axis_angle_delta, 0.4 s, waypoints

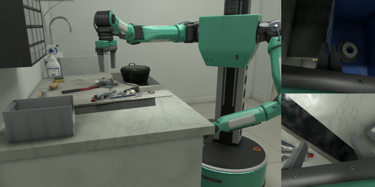R 778 -356 943, 0 0 -100, 99 15 0, 86. L 580 -81 493, 46 -62 -63, -79 -62 3, 3. Camera 1622 358 1128, -81 -52 -27, -53 84 -2

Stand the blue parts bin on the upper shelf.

right position: 0.0 0.0 0.0
left position: 4.4 -4.6 -0.2; rotation: -0.16 0.03 0.99 5.3; gripper: 0.0
